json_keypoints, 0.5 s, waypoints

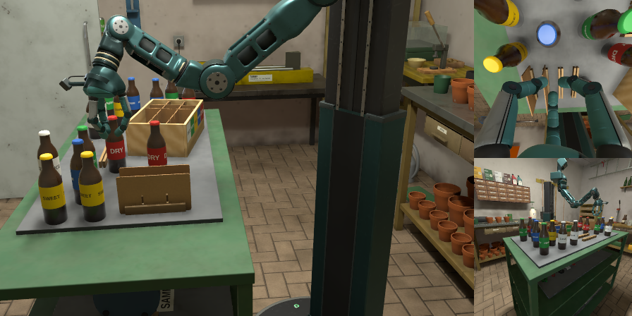R 553 -244 1059, -1 -1 -100, -91 -42 1, 21, tips 0 -19 153, 16 9 152, -16 9 153. Base. Camera 1006 855 1422, -57 -74 -36, -79 62 -1
{"arm": {"points": [553.7, -243.1, 1179.1, 571.5, -235.6, 1058.9, 534.2, -253.1, 1059.4], "thumb": [0.0, -19.0, 152.7], "index": [16.2, 9.4, 152.4], "middle": [-16.3, 9.4, 152.7]}, "base": [0.0, 0.0, 0.000]}

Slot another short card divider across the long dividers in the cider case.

{"arm": {"points": [483.6, -161.9, 1121.1, 505.0, -162.8, 1001.2, 463.2, -161.3, 1001.1], "index": [16.7, 9.3, 152.4], "middle": [-16.4, 10.2, 152.7]}}
